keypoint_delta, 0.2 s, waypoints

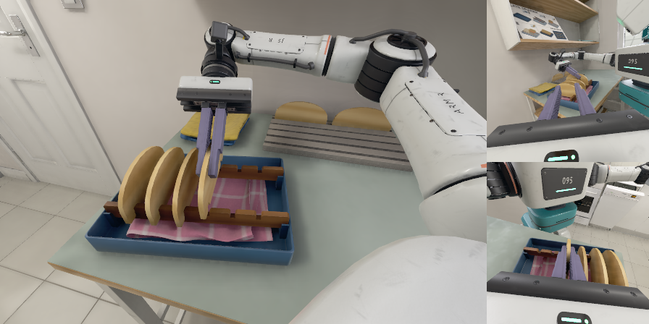R -59 213 254, -7 58 -82, -100 -1 8, 7. L -396 153 145, 87 1 49, 49 0 -87, 35. Base. Head -37 38. Camera 333, 0 61 79, 100 0 0

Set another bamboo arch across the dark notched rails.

R500512500493500501507500499 L500501500500499500500499500 B500500500
